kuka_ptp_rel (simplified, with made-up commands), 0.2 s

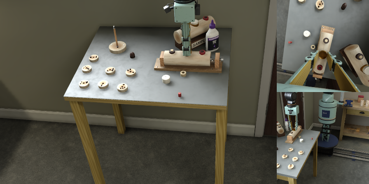R joints 15 48 95 0 38 -19, 834 -214 105, 0 0 -100, 8 -100 0, 39. Torso joints 148. Camera 636 1213 1109, 23 -72 -65, -97 -20 -12

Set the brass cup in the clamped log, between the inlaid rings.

PTP_REL {A1 0.00, A2 0.29, A3 -0.01, A4 0.00, A5 -0.27, A6 -0.01}
GRIP(33.0)
